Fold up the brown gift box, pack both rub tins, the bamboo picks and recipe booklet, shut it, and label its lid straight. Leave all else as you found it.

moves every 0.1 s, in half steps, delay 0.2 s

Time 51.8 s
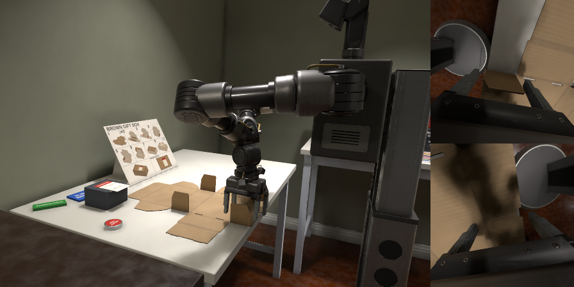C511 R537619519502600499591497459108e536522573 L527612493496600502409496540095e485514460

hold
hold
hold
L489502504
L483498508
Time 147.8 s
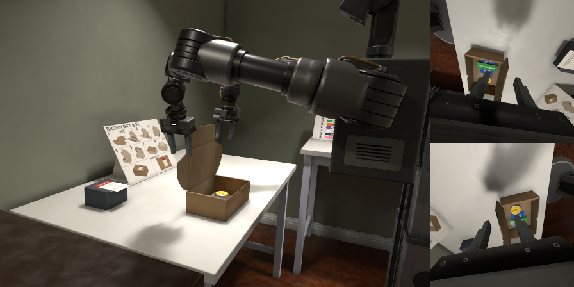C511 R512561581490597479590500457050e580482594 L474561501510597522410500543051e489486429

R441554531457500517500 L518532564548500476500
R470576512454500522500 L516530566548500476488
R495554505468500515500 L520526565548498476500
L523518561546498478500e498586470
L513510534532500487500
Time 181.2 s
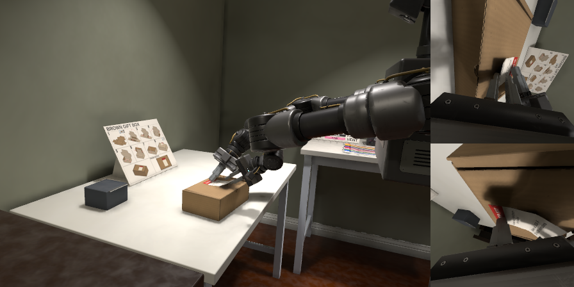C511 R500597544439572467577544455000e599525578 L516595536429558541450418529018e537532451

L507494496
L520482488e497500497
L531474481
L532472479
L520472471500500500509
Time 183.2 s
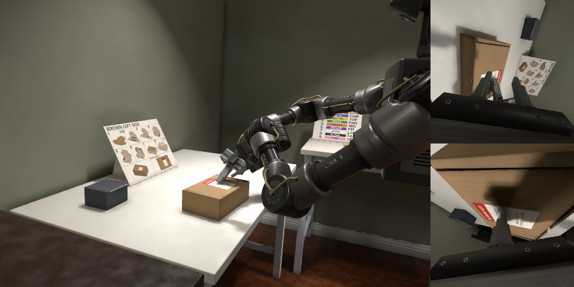C511 R507598539439572467577544455000e604526582 L516576512432561540447421531044e549570432

R549494471
R546510474e523504513
R520520488
R503520497
hold
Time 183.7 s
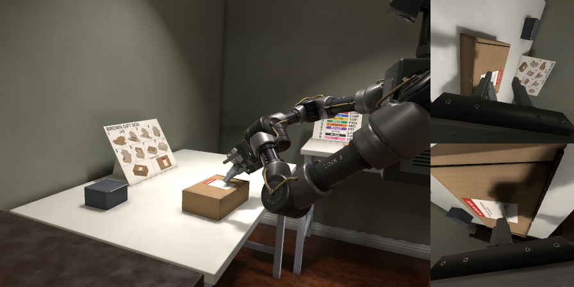C511 R514596535439573467577544455000e609525585 L516576512432561540447421531044e549570432

hold
hold
hold
hold
R513472505500500498510
R530438514500500498518
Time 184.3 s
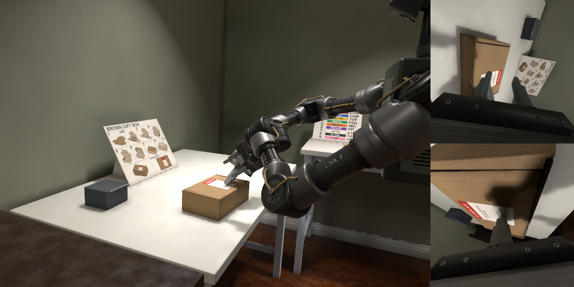C511 R515598535439572467577544455000e609526585 L515576512432561540447421531044e549570432

R549426528
R565438537500500500530
R571444544
R571448546500500500514e576460533
R573448546e582458530
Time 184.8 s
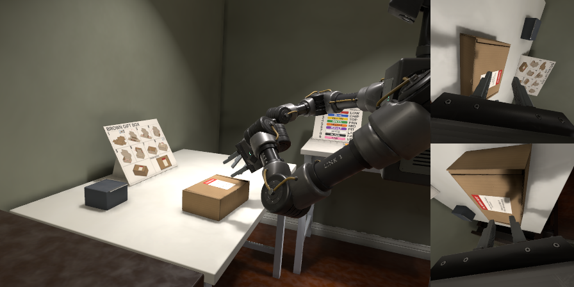C511 R527584541439573467577544454031e620518592 L515576512432561540447421531044e549570432

R566452539
R542470524
R514490509
hold
hold
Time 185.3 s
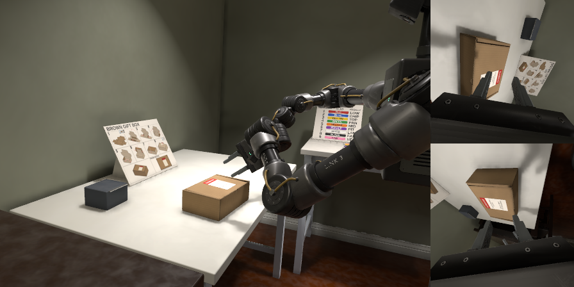C511 R542573551439572468577544454044e639510599 L516576512432561540447421531044e549570432

hold
hold
hold
hold
R500500500
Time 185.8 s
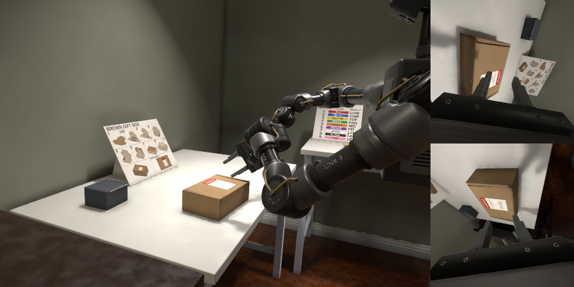C511 R542573551439573467577544454044e639510599 L515576512432561540447421531044e549570432

hold
hold
hold
hold
hold
hold
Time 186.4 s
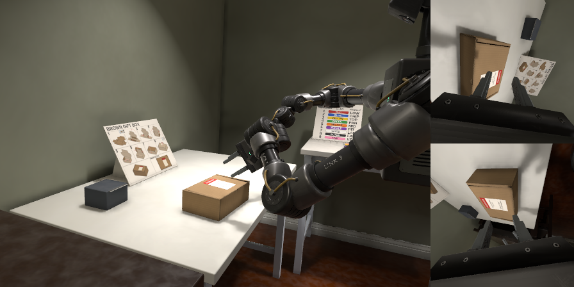C511 R542573551439573467577544454044e639510599 L515576512432561540447421531044e549570432

hold
hold
hold
hold
hold
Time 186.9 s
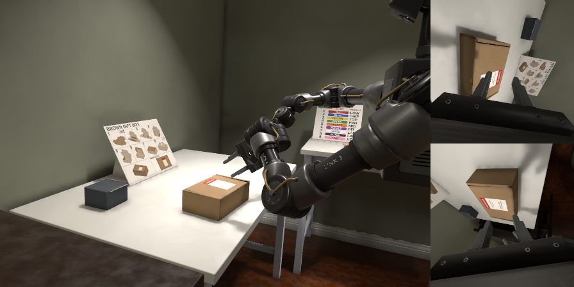C511 R542573551439573467577544454044e639510599 L515576512432561540447421531044e549570432

done
